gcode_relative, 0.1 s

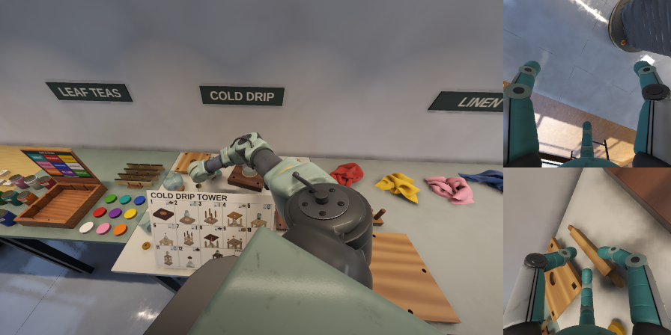R 616 -522 49, 38 -66 -64, -32 56 -77, 37, tips 0 -27 147, 23 14 147, -23 13 147. L 95 539 373, 0 0 -100, 0 -100 0, 142, tips 0 82 147, 71 -41 147, -71 -41 147. Base. Head -57 43. Camera 71 -69 697, 40 -61 -69, -84 -55 0

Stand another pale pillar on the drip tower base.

T1 G91 G1 X0.3 Y-0.8 Z-1.7 A0.0 B0.0 C0.0 S37.1
